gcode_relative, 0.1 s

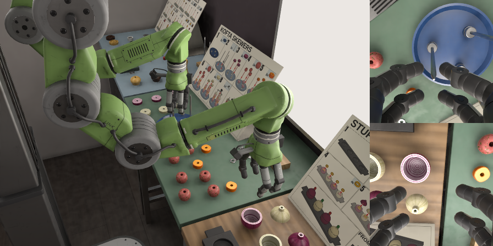R 448 -289 130, 0 0 -100, 0 100 0, 56, tips 18 -36 147, 18 36 147, -18 36 147, -18 -36 146. L 395 110 133, 1 0 -100, 61 79 1, 17, tips 19 16 146, 18 -17 146, -18 -16 146, -18 16 146. Base. Camera 11 -794 795, 33 73 -59, 91 -42 -1

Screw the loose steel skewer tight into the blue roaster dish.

T2 G91 G1 X0.5 Y4.1 Z-0.1 A0.1 B0.3 C11.9 S16.8
